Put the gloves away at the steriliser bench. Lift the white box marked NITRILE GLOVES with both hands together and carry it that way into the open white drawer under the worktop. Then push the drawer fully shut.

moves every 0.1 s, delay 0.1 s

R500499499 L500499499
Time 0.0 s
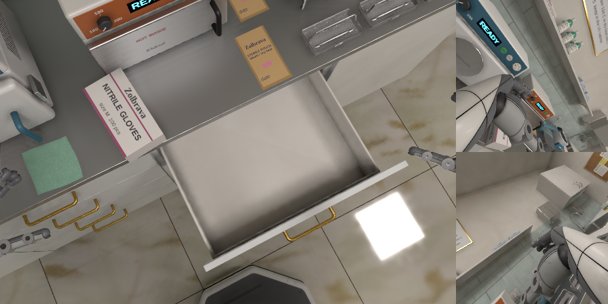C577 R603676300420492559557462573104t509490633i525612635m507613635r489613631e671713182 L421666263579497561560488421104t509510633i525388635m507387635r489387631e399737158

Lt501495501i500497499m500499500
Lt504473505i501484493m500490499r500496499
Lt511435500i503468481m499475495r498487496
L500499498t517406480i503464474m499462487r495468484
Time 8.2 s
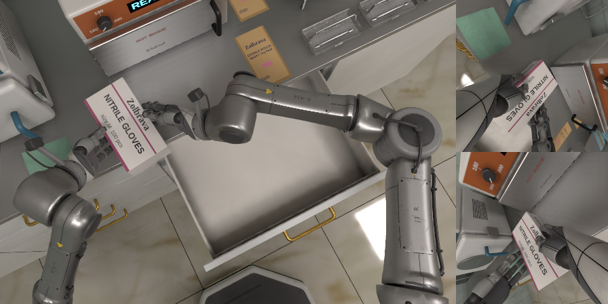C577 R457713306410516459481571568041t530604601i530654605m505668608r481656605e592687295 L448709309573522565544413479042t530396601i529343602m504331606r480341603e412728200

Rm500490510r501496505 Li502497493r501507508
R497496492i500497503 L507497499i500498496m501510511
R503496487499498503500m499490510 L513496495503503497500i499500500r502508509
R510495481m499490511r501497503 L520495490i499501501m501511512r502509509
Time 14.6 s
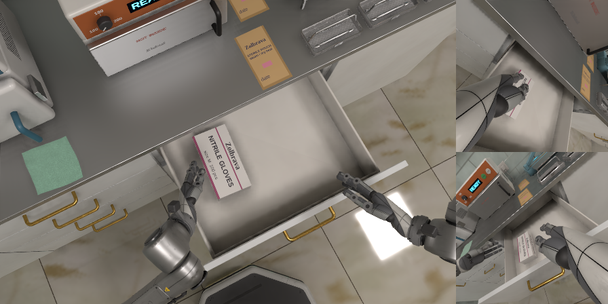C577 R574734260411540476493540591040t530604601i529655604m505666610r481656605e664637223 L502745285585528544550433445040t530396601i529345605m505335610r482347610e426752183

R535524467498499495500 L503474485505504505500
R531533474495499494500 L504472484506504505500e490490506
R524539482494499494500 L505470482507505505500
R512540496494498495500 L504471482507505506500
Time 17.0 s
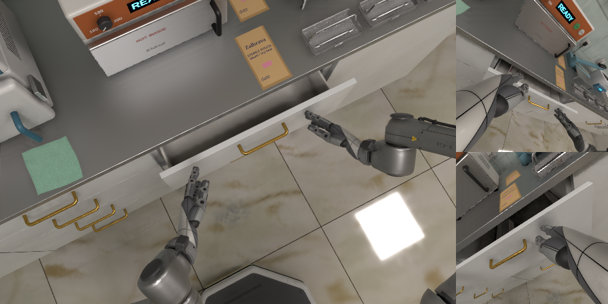C577 R558763312416548475495539592040t530604601i530656604m505666610r481656605e644662270 L506723272585534539552452429040t530396601i529345605m505335610r482347610e420744188

R487499524
R489499519502500500500i503503496
R491500515502500500500i502502497
R494500511502500500500
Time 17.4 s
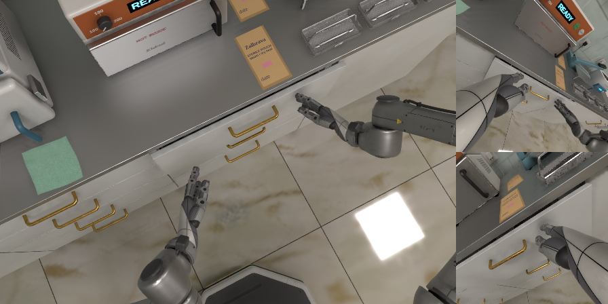C577 R552763323416549477495537593040t530604601i530656603m505666610r481656605e637664276 L506723272585534539552452429040t530396601i529345605m505335610r482347610e420745189

R495499508
R496499507502501500500i501501499
R496499506i501501499
R496499506i501501500
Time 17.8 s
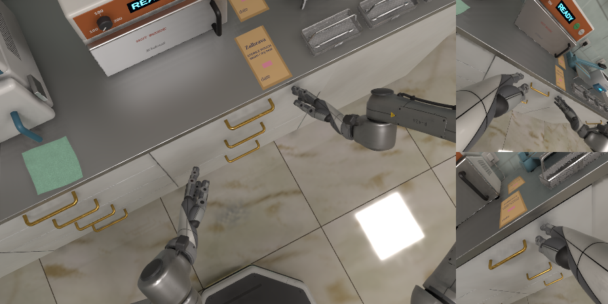C577 R550764328416549478496535594040t530604601i530656603m505666610r481656605e634665279 L506723272586534539552452429040t530396601i529345605m505335610r482347610e420745189

R496499505
R497499503i501501499
hold
hold
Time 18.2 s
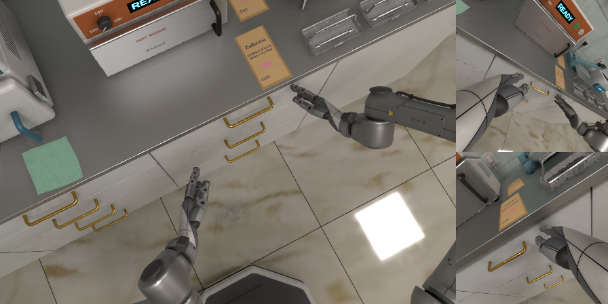C577 R549764330415549480497534594039t530604601i528654606m505666610r481656605e633666279 L506722271586534539552452429040t530396601i529345605m505335610r482347610e420745189

R498500501 L499500499
Ri503502496
Rm500501499
Ri503503495
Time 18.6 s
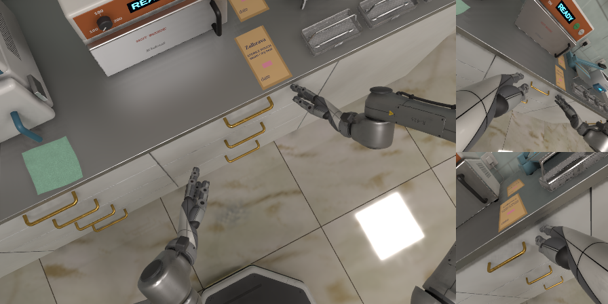C577 R549764330415550480498534594038t530604601i528653607m505665611r481656605e633666279 L506723271586534539552452429040t530396601i529345605m505335610r482347610e420745188

Ri503504495m500501498 L499500500
hold
Ri504505495m500502498
Rm500501499
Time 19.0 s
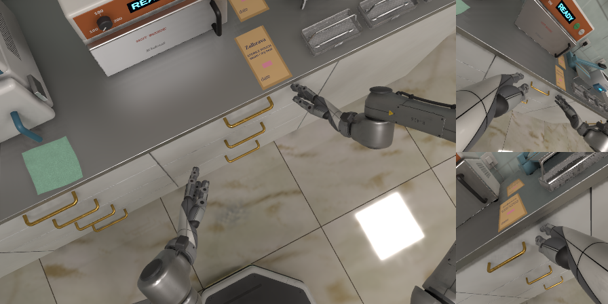C577 R549764330415550480498534594038t530604601i528653606m504665610r481656605e633666279 L506723272586534539552452429040t530396601i529345605m505335610r482347610e420745188

Ri504504496m500501499
R499498497m501501499
R503494489i504504495m501500500
R509489479m500499501
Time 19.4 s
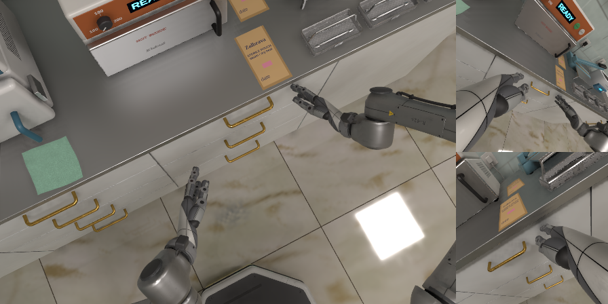C577 R550763329415549480497534594041t530604601i530655604m505667609r481656605e634666279 L505723272586534539552452429040t530396601i529345605m505335610r482347610e420745188

R515485468i499500500
R518483463i497498503
R518483462
R516486466
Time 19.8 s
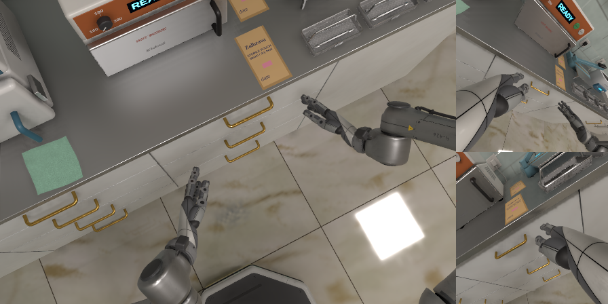C577 R556757316416550480497534594040t530604601i530656603m505665610r481656605e643661270 L506723272586534539551452429040t530396601i529345605m505335610r482347610e420745188

R513488472
R508491480
R503496490
hold
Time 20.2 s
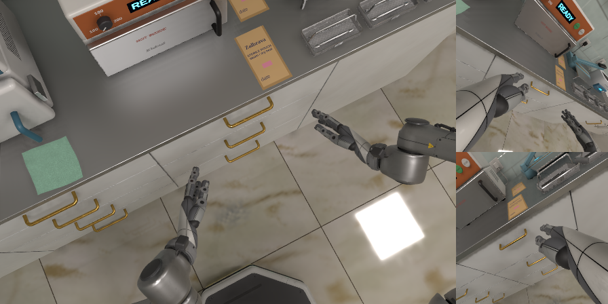C577 R561752306416549479497534594040t530604601i529655604m504665610r481656605e651656260 L506723272586534539552452429040t530396601i529345605m505335610r482347610e420745188

hold
hold
L500499498
hold
